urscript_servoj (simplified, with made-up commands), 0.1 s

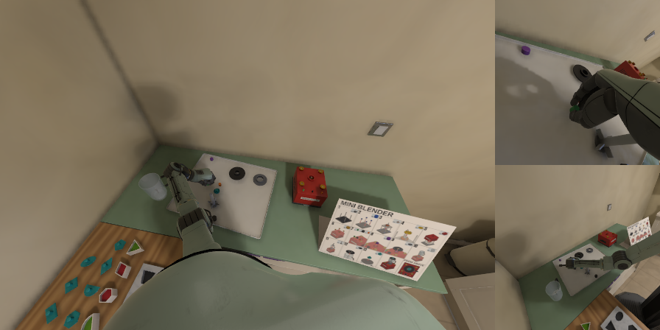R joints -4 39 48 -40 -88 94, 723 -96 54, 1 -6 -100, 3 -100 6, 8, tips 20 43 148, 31 72 149, 8 70 150, -14 50 68. Torso joints 767. Base. Head -29 49. Camera 98 -37 893, 57 -31 -76, -48 -88 0
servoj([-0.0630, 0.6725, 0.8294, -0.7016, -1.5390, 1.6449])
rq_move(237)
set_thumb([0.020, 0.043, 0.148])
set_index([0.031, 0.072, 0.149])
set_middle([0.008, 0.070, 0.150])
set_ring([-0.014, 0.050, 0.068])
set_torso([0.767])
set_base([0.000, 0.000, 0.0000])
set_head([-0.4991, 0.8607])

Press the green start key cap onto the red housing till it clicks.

servoj([-0.0626, 0.6734, 0.8302, -0.7021, -1.5406, 1.6432])
rq_move(255)
set_thumb([0.021, 0.054, 0.145])
set_index([0.030, 0.067, 0.148])
set_middle([0.008, 0.064, 0.147])
set_ring([-0.014, 0.051, 0.068])
set_base([0.000, 0.000, -0.0002])
